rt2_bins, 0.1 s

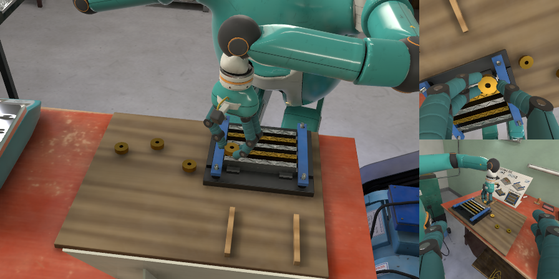R 247 -266 317, 63 71 -32, 78 -58 23, 126, tips 0 -75 146, 12 74 147, -12 74 147. L 514 46 96, 0 0 -100, -15 -99 0, 20, tips 0 19 144, 12 -18 146, -12 -19 146. Base. Camera 1238 272 725, -73 -27 -63, -38 93 3

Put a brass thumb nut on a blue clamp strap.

0 128 128 128 128 128 128 0 128 128 128 128 128 128 128 128 128 127 141 127 128 128 165 244 128 128 128 128 128 128 128 128 128 128 128 128
